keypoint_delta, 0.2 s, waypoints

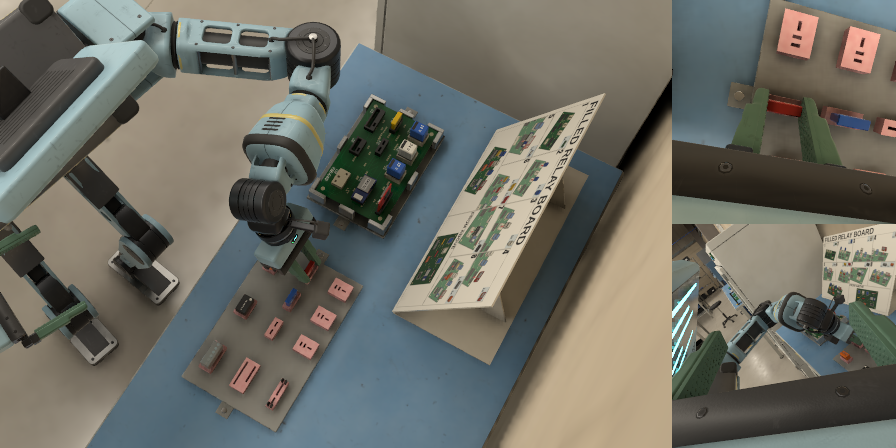R -375 1189 438, 81 7 58, 54 30 -79, 110. L -44 1555 579, 37 91 -21, -50 0 -87, 28. Base. Camera 1591, 0 92 39, 100 0 0

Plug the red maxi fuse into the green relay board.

L500496500505501508495501492 B500500500
